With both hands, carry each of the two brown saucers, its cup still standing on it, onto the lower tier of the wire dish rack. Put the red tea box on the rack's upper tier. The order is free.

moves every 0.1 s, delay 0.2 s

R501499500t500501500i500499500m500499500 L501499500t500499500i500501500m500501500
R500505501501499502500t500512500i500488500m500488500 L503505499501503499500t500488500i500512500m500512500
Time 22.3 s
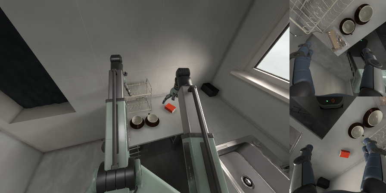C541 R549623369500600500413500549126t500425646i512574647m488574647e549571346 L454616397500600501587500451126t500575645i512426647m488426647e457565374

R500513503501499504500 L508513499502509498500i500512500m500512500
R500522505502498507500t500510499i500490499m500490499 L512522498503514497500t500490500i500511500m500511500
R499527507502497509500t500507499i500490499m500490499 L515528497503518496500t500493500i500511500m500511500
R499530508503497510500t500506500i500489500m500489500 L516531497504520496500t500494500i500511500m500511500
R499531508503497511500t500506500i500488500m500488500 L516532496504521496500t500494500i500511500m500511500
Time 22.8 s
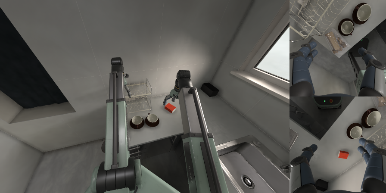C541 R549628370495600501412495548105t500438646i512560647m488560647e551574346 L456620397502600503582500442106t500562646i512439647m488439647e458568373

R499531508503497511500t500506500i500488500m500488500 L516533495504521496500t500494500i500511500m500511500
R498531508503497511500t500507500i500488500m500488500 L516533495504520496500t500493500i500511500m500511500
R498531508504497510500t500508500i500488500m500488500 L516533495504520496500t500492500i500511500m500511500
R498531508504498510500t500509500i500488500m500488500 L516533494504520497500t500491500i500512500m500512500
R498530508504498510500t500509500i500488500m500488500 L516533494504520497500t500491500i500512500m500512500
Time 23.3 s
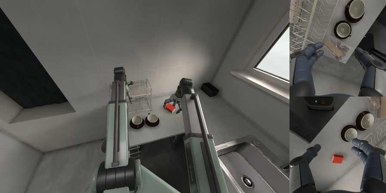C541 R547642374479598505412479543075t500449646i512541647m488541647e558588347 L463636395510599507559500419076t500551646i512458647m488458647e460583367

R499530508503498511500t500509500i500488500m500488500 L516534493504520497500t500491500i500512500m500512500
R499530508504497511500t500509500i500488500m500488500 L516534493504520497500t500492500i500512500m500512500
R498529508504498511500t500511500i500488500m500488500 L516534493504520497500t500489499i500513499m500513499
R498529507504498510500t500512500i500495500m500495500 L516533492504520497500t500488500i500507500m500507500
R498529507504498510500t500512500i500495500m500495500 L516533492505520497500t500488500i500506500m500506500
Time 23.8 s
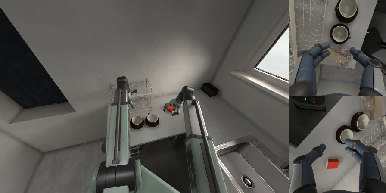C541 R546655378464593508415464539043t500463646i512523647m488523647e565601348 L470650393516598509534503406044t500538646i512476647m488476647e463595363

R499529507504498510500t500512500i500496500m500496500 L516533492505520497500t500488500i500504500m500504500
R499529507504498510500t500504500i500498500m500498500 L517533492505520497500t500493500i500501500m500501500
R499529507504499510500t500508498i500492498m500492498 L517533492505520497500t500492498i500508498m500508498
R499529508505499510500t500505500i500499500m500499500 L517532491506519496500t500495500i500501500m500501500
R499529507505499510500t500508498i500495499m500495499 L516532491506519497500t500493497i500505498m500505498
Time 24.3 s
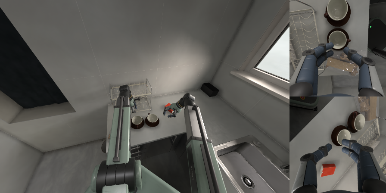C541 R545667381451586512420450534023t500477645i512517646m488517646e570615349 L477664390523597509506508401022t500522645i512483647m488483647e465607359

R499529507505499510500t500513495i500491497m500491497 L516532491506519497500t500487495i500509497m500509497
R499529507505499510500t500500501i500502501m500502501 L517532492507519497500t500500501i500498501m500498501
R499529507505499510500i500505501m500505501 L517531492507519497500
R500529507505500510500t500494503 L517531492508519497500
R500529506505500510500 L517530492508519497500
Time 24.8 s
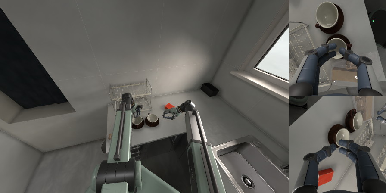C541 R544679384439577516428437529012t500484645i512514646m488514646e576629350 L484678387530595511479518404013t500516645i512486646m488486646e467619355

R500528507505500509500 L517530493509518497500i500499500m500499500
R499528507505500509500 L517530493509518497500
R499528507505500509500 L517530494510517497500
R500529506505501510500 L517529494510517497500
R500528506506501510500 L517529495511516497500
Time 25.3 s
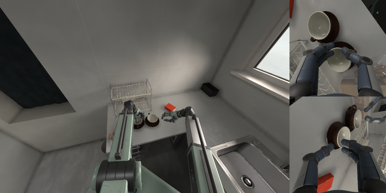C541 R543691387429567521438426525018t500482646i512517646m488517646e580645351 L491691384537592514456530415017t500518646i512483647m488483647e470630351

R500528506506501510500 L516528495512516498500
R499528506506501509500 L516528496512515498500
R499528506506501509500 L515527497513515499500
R500526506506501509500 L514526498512514499500
R500524506506501508500 L512524499512512499500
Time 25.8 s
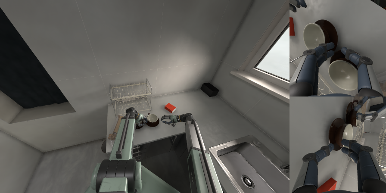C541 R542703390421555527449416519018t500482646i512517646m488517646e584661351 L497703383543588520440545433017t500518646i512483647m488483647e472641347

R500518504504501506500 L509518499509508499500
R500510503
R500504501 L502503500502502500500
hold
hold
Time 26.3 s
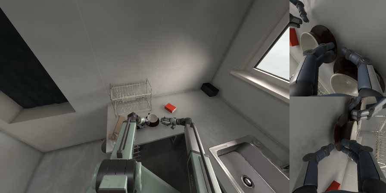C541 R542709392417547530456411515018t500482646i512517646m488517646e586671352 L501709382547585525434552446017t500518646i512483647m488483647e473648344

hold
hold
hold
R500498499
L501498499
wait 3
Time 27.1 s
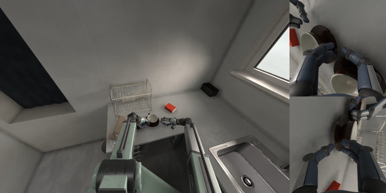C541 R542709392417547530456412515018t500482646i512517646m488517646e586671351 L501709382547585524433552446017t500518646i512483647m488483647e473647345

R500499501 L501500501501500499500
R495503502 L505504502504500495500
R489507504500500499500 L509508504507499491500
R485509505500500498500 L511511505509499488500
R485509505499500498500 L512511506509498487500
R486508505499500498500 L511510505508499489500
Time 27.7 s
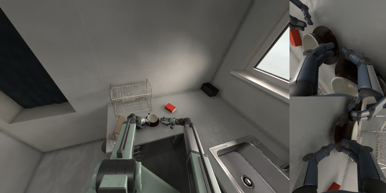C541 R540711393417547530456412515018t500482646i512517646m488517646e585672352 L503711383552581528437558449017t500518646i512483647m488483647e472650344

R488507504 L510508505506499491500
R490505504 L508505504m500499500
R492503503 L507503504
R494502502
L504501502
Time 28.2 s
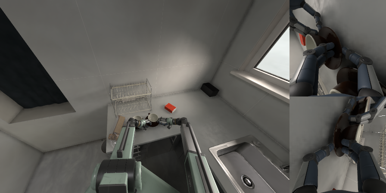C541 R535714395418549530453413516018t500482646i512517646m488517646e580673354 L507714386561570536446571454018t500518646i512483647m488484646e471658342

L502500501m500498501
Ri500496500m500496501 Lt500499500i500505500m500504501
Lm500504500
Ri500496500m500496500 Li500505500m500506500
Ri500495500m500494500 Li500505500m500506500
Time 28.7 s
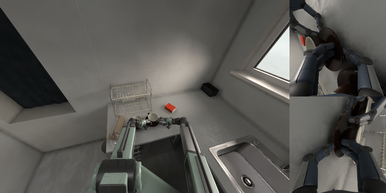C541 R534714395419550530453413516015t500482646i512515646m488514647e578673355 L508715386561570536446571454015t500519646i512486647m488486647e472659343

Rm500494500 Li500505500m500505500
Ri500495500m500494500 Li500505500m500506500
Ri500495500m500494500 Li500506500m500505500
Ri500495500 Lt500492497i500504498m500505498
Rt500501500i500500499m500499500 Lt500482492i500510494m500510494
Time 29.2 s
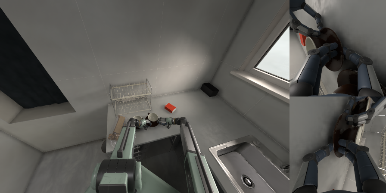C541 R534714395419550530453413516008t500482646i512508647m488506647e578673355 L508715386561570536446571454008t500519646i512493647m488494647e472659343

Rt500508497i500496498m500495497 Lt500475488i500515491m500515491
Rt500518492i500490494m500488493 Lt500477488i500517490m500513492
Rt500525487i500483491m500482489 Lt500476487i500520489m500514492
R499500500501500501500t500525486i500484491m500482489
R499498500503498500500t500524487m500482490 L500497500503502502500t500476487m500514492
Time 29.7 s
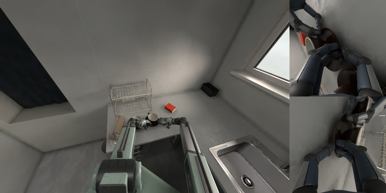C541 R534714395419550530453413516000t500486644i512503644m488502645e578673355 L508715386561570536447571454000t500513644i512494645m488499644e472659343

R499495500506496499500i500485492 L500494499505505503500
R499492500507496499500 L500490499506506503500
R500488500506496499500 L501487499505505503500
R500486499 L501486499
R500486499503499500500 L501486499
